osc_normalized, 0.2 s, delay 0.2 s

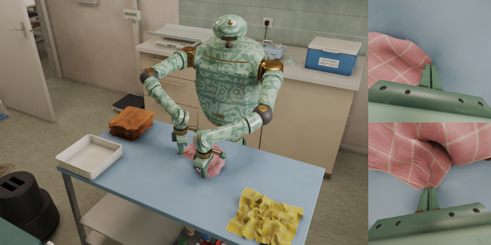R 479 -66 14, -2 0 -100, 80 61 -2, 2. L 583 115 13, -5 0 -100, 100 2 -5, 2. Base. Camera 1613 611 1001, -74 -43 -52, -49 87 -2

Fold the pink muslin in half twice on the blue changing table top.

[0.004, -0.007, 0.089, 0.010, -0.019, -0.012, 0.97, -0.001, 0.004, 0.087, -0.011, -0.036, -0.006, 0.96, 0.000, 0.000, 0.000]
